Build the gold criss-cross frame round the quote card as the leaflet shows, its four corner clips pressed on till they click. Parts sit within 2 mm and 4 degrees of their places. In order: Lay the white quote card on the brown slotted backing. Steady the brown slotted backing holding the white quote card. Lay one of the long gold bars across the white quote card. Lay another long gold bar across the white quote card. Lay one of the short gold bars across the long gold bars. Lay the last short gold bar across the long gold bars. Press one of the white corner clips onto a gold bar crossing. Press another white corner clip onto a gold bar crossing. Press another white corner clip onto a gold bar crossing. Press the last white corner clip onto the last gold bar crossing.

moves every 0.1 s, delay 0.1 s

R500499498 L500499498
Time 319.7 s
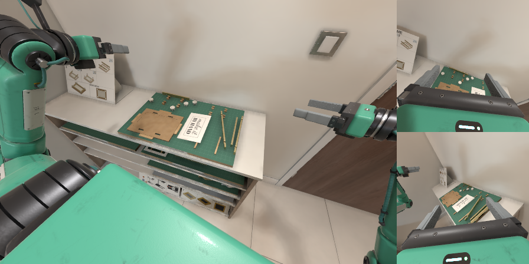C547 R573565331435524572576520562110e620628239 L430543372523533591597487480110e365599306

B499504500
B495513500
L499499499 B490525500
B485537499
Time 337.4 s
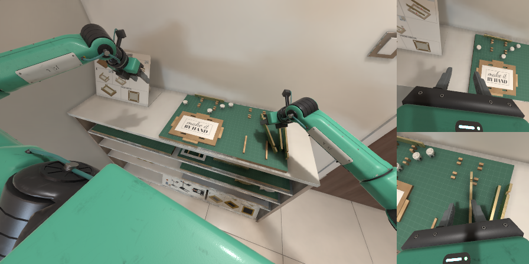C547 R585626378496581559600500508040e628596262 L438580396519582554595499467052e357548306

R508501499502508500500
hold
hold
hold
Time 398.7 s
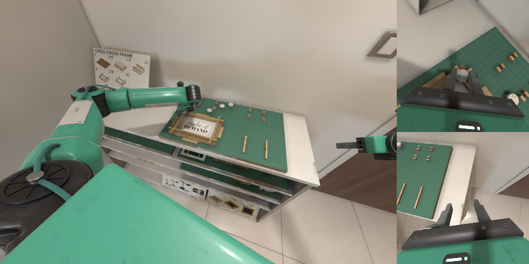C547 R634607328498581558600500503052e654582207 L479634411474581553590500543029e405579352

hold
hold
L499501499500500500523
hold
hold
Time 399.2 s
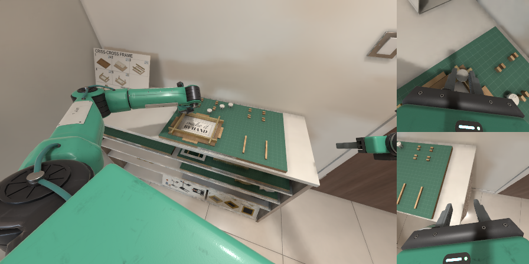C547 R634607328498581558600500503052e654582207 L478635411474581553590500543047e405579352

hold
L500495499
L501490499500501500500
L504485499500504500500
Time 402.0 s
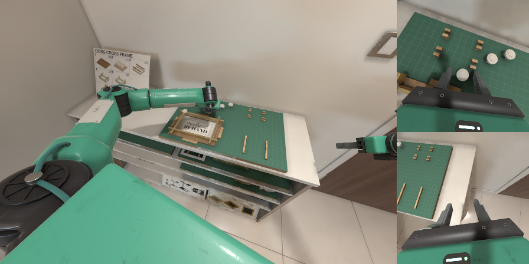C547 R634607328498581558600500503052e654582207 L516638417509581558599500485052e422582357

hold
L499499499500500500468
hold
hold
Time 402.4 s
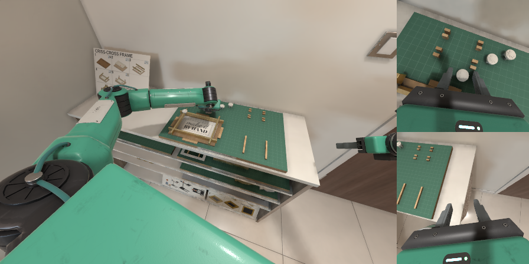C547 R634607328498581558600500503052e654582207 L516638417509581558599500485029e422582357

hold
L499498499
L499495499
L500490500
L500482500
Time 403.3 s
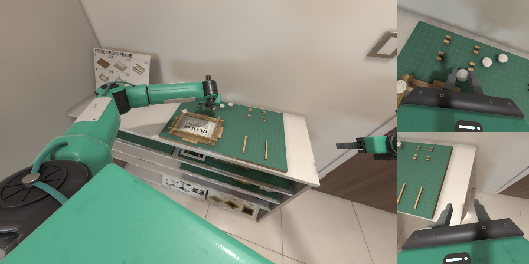C547 R634607328498581558600500503052e654582207 L516629417509581558599500485029e421578358

L500497499
hold
hold
L501497496501504500500e498496500
L504494492501510500500
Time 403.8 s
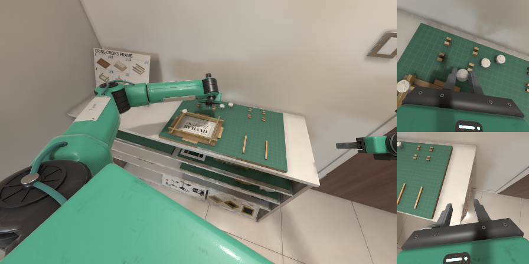C547 R634607328498581558600500503052e654582207 L516628417509581558599500484029e421577358

L506493487500516500500
L508494483500520499500
L510495479500524499500
L511496478500526500500
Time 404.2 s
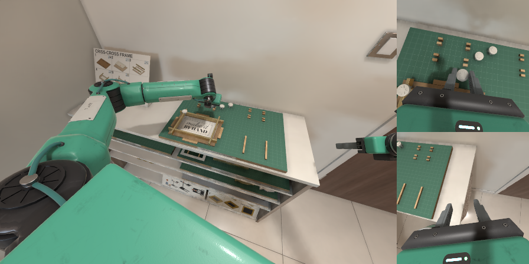C547 R634608328498581558600500503052e654582207 L519626411523580555592500461029e415576356

L511497477500527500500
L510498477500526500500
L510500477500526499500
L509501478499525500500e493497498
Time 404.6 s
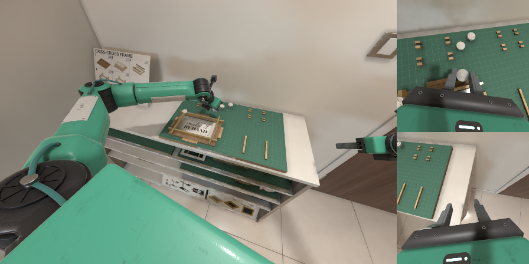C547 R634608328498581558600500503052e654582207 L524625402542580543571501429029e410575355

L508504479499523500500e496497499
L507506483500519500500
L504507489500512499500
L502506494500506500500
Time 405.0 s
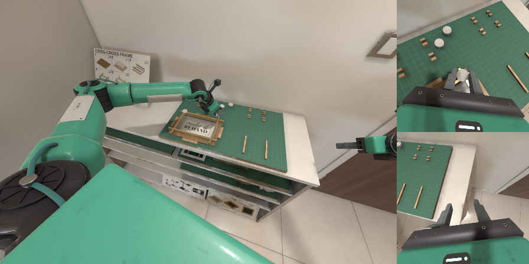C547 R634607328498581558600500503052e654582207 L527627394553580528546500411029e409575354

R499499499 L500503497500502500500
hold
hold
hold
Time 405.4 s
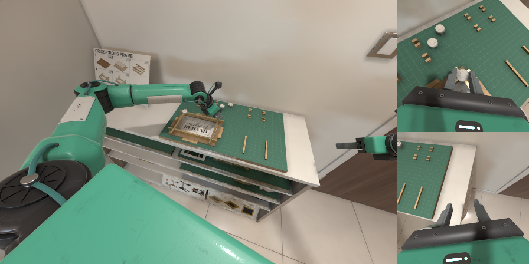C547 R634607328498581558600500503052e654582207 L528628393554580526543500410029e409575354

L499501500
L499503500
L500505500499500501500
L500506499
L500507499500500500500
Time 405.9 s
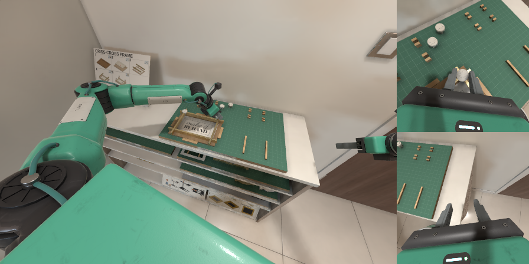C547 R634607328498581558600500503052e654582207 L528630394553581525543500410029e409576354

L499508499
L499508499
L499507499
L500504499
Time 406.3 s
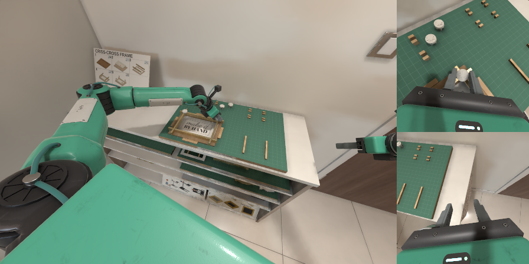C547 R634607328498581558600500503052e654582207 L528634394553581525543500410029e409578354

hold
hold
L499504499
L499506499
L499508499
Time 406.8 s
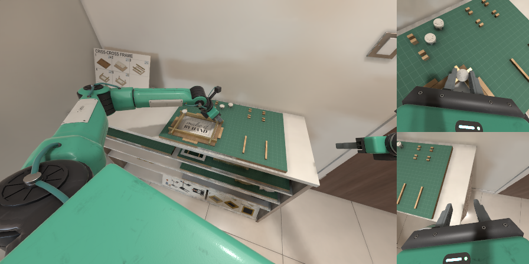C547 R634607328498581558600500503052e654582207 L528634394554580526543500410029e409578354

L499510499
hold
hold
L499506499
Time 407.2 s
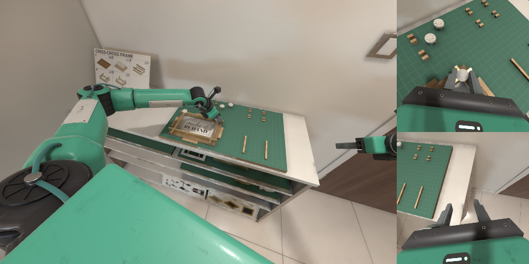C547 R634608329498581558600500503052e654582208 L528634394554580526543500410029e409578354

L499503499
L499500499
L499498499
hold
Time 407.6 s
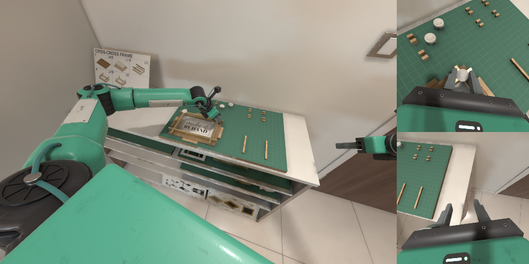C547 R634608328498581558600500503052e654582207 L527634394554580526543500410029e409578354

hold
L500499498
L500500498
L500501499
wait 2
L499500499500500500523
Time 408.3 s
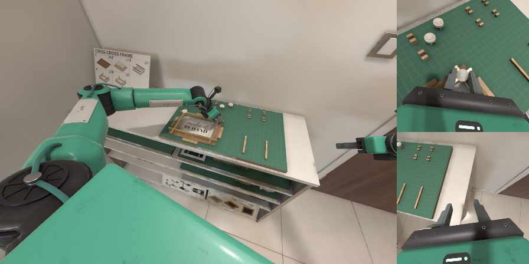C547 R634607328498581558600500503052e654582207 L528634394553581526543500410029e409578354

hold
hold
hold
L500496499
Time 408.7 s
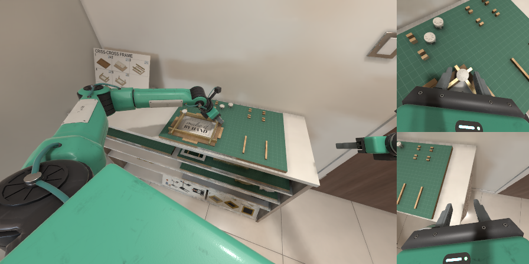C547 R634608328498581558600500503052e654582207 L527635393553581525543500410052e409578354

L500492499
L500485502
L499478505e502488503
L500477513e505488504
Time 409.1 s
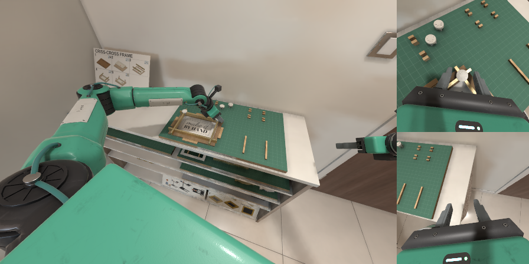C547 R634607328498581558600500503052e654582207 L528630394553581525543500410052e409575354

L501481524500499500500
L501490534
L501496542500499499500
L501502543501498499500
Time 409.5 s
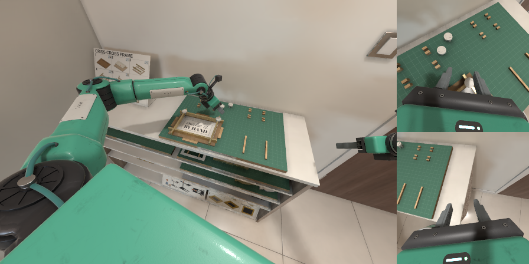C547 R634607328498581558600500503052e654582207 L528624406553581526544500410052e414574356

L501506540
L501508532501499499500
L500507521
L500505510
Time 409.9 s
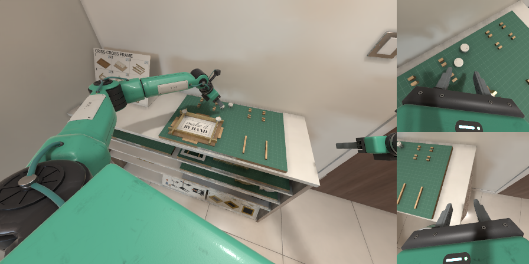C547 R634607328498581558600500503052e654582207 L529627421554580527545499411052e420576358

hold
hold
hold
L502502501
